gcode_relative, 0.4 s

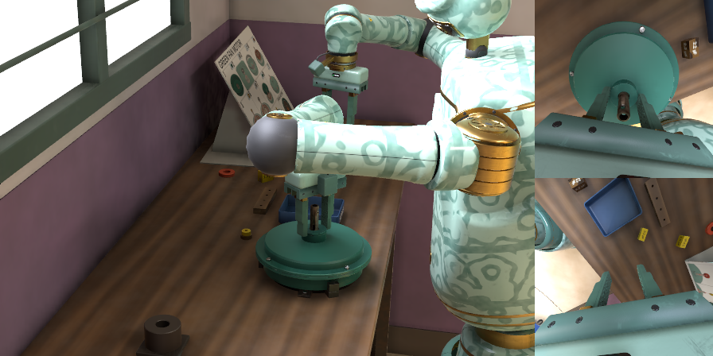R 382 -317 192, 1 0 -100, 95 -31 1, 46. L 379 45 98, 0 0 -100, -68 -74 0, 46. Base. Camera 173 1556 801, 18 -91 -37, -98 -20 1

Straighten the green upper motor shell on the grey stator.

T2 G91 G1 X0.2 Y-1.4 Z-0.9 A0.3 B0.1 C-0.1 S36.4
